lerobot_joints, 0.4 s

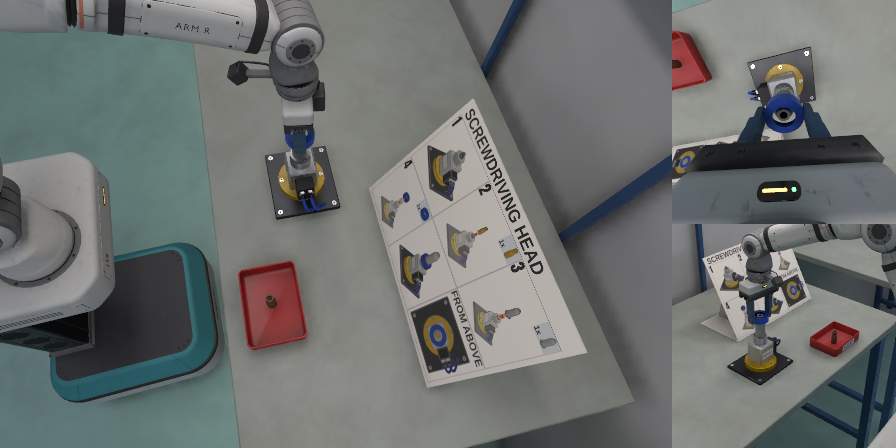R joints -3 23 91 -1 66 -167, 604 25 179, -1 -1 -100, 18 98 -1, 53. Torso joints 401. Camera 525 -422 806, 14 38 -92, 96 -26 4
{"j1.pos": -2.8, "j2.pos": 23.4, "j3.pos": 91.3, "j4.pos": -0.5, "j5.pos": 65.6, "j6.pos": -166.6, "grip.pos": 48, "t1.pos": 401.4}

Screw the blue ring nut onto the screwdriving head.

{"j1.pos": -2.9, "j2.pos": 26.2, "j3.pos": 95.7, "j4.pos": -0.6, "j5.pos": 58.4, "j6.pos": -166.5, "grip.pos": 37, "t1.pos": 401.5}
